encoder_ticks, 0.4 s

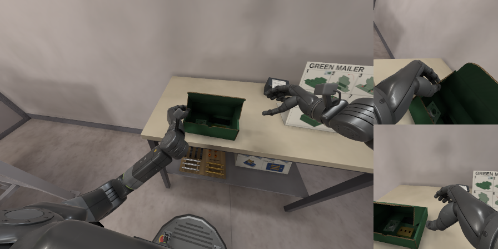R joints 73 67 -65 121 49 -42 84, 525 -181 1089, 34 61 -72, 94 -16 31, 69, tips 15 5 124, 21 89 126, 3 89 126, -12 89 122, -27 90 109. L joints 22 19 -39 123 -35 -77 133, 527 124 1003, 88 -41 -24, -43 -90 0, 0, tips 14 -39 124, 20 -55 125, 4 -54 125, -12 -52 121, -28 -51 109. Torso joints 293. Base. Head 13 45. Camera 90 18 1384, 66 16 -73, 23 -97 -1
2883,2806,1311,3420,2606,1567,3004,69,15,5,124,21,89,126,3,89,126,-12,89,122,-27,90,109,2302,2262,1607,3449,1655,1171,3562,0,14,-39,124,20,-55,125,4,-54,125,-12,-52,121,-28,-51,109,293,0,0,2048,2197,2558

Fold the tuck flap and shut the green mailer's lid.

3017,2731,1276,3294,2886,1483,2646,69,15,5,124,21,88,126,4,90,126,-12,90,122,-28,91,109,2303,2264,1607,3449,1663,1174,3560,0,16,-55,119,20,-44,121,4,-48,122,-12,-52,121,-28,-51,109,293,0,0,2048,2197,2558
